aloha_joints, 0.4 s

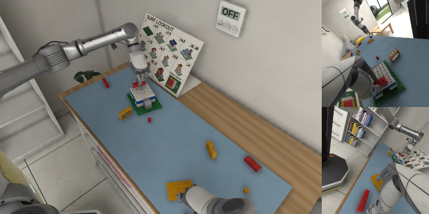R joints 68 105 -102 116 -39 40 88, 405 -377 883, 0 1 -100, 21 98 1, 51, tips 11 5 134, 16 97 135, 7 47 80, -11 43 71. L joints 69 36 -44 59 104 -94 -76, 724 172 895, 0 0 -100, 36 93 0, 2, tips 17 -38 133, 17 -63 135, 7 -48 68, -11 -47 60. Torso joints 660. Base. Camera 182 -453 1585, 51 46 -73, 66 -75 0
[1.210, 0.621, -0.775, 1.030, 1.807, -1.643, -1.333, 0.02, 0.017, -0.038, 0.133, 0.017, -0.063, 0.135, 0.007, -0.048, 0.068, -0.011, -0.047, 0.060, 1.187, 1.835, -1.785, 2.024, -0.675, 0.704, 1.543, 0.49, 0.011, 0.005, 0.134, 0.016, 0.097, 0.135, 0.007, 0.047, 0.080, -0.011, 0.043, 0.071, 0.660, 0.000, 0.000, 0.000]

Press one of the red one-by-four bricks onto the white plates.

[1.208, 0.623, -0.775, 1.034, 1.804, -1.639, -1.334, 0.00, 0.019, -0.065, 0.122, 0.023, -0.035, 0.122, 0.007, -0.048, 0.068, -0.011, -0.047, 0.060, 1.155, 1.843, -1.797, 2.010, -0.656, 0.702, 1.482, 0.50, 0.011, 0.005, 0.134, 0.016, 0.097, 0.135, 0.007, 0.047, 0.080, -0.011, 0.043, 0.071, 0.660, 0.000, 0.000, 0.000]
